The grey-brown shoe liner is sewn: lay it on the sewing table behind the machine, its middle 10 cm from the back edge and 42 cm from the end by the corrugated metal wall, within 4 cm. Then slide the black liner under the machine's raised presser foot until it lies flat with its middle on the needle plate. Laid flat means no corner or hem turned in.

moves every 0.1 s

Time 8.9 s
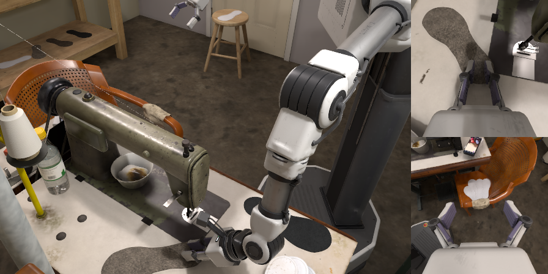C540 R481639590439563452435494576096e544532627 L495694376432565534544500590021e552587386

L469502480499507499500
L479502485499505499500
L486502490499503500500
hold
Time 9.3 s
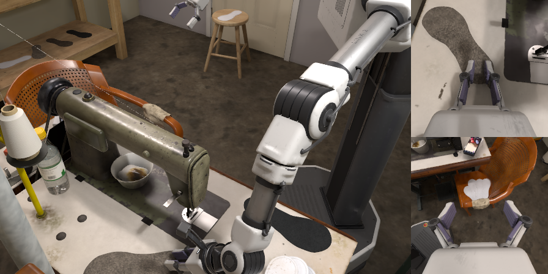C540 R481639590439563452435494576096e544532627 L488694371435565538550500586020e552597390

hold
hold
L503495501499501499500
L508489502499502499500
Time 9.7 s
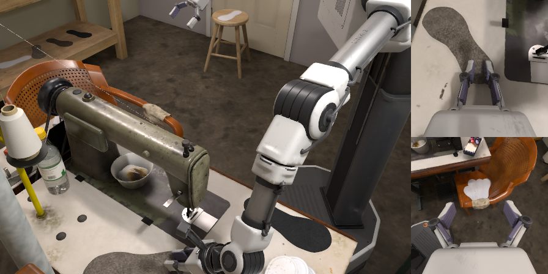C540 R481639589439563452435494576096e544532627 L488694371435566538551500586020e552596390

L523483506500506500500
L540482510500510500500
L553485514501514501500
L557489516501516501500
